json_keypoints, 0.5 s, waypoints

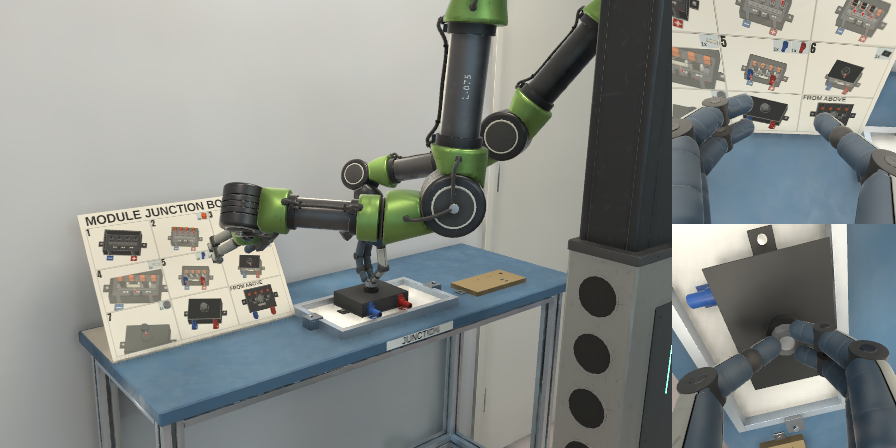R 505 48 936, 9 -1 -100, 99 -11 9, 8, tips 0 -11 142, 12 13 146, -12 16 146. L 502 405 1061, 82 -3 -57, -3 -100 0, 50, tips 0 34 146, 12 -33 146, -12 -32 147. Base. Camera -659 1017 1434, 78 -58 -24, -60 -80 0
{"right": {"points": [494.1, 49.4, 1055.4, 491.1, 49.3, 934.6, 518.9, 46.1, 937.2], "thumb": [0.0, -11.0, 141.9], "index": [11.5, 12.7, 145.8], "middle": [-11.5, 15.7, 145.7]}, "left": {"points": [403.3, 408.5, 1129.5, 500.3, 370.1, 1060.6, 502.7, 440.1, 1060.6], "thumb": [0.0, 34.2, 145.6], "index": [11.5, -33.5, 146.4], "middle": [-11.5, -32.5, 146.7]}, "base": [0.0, 0.0, 0.000]}

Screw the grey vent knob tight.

{"right": {"points": [504.9, 55.8, 1052.7, 505.8, 55.6, 932.3, 510.8, 36.3, 934.0], "thumb": [0.0, 6.4, 133.6], "index": [11.5, -4.0, 137.8], "middle": [-11.5, -1.0, 138.7]}, "left": {"points": [403.9, 408.1, 1129.4, 500.9, 369.9, 1060.5, 503.3, 439.8, 1060.6], "thumb": [0.0, 34.6, 145.6], "index": [11.5, -33.5, 146.3], "middle": [-11.5, -32.2, 146.7]}, "base": [0.0, -0.1, 0.000]}
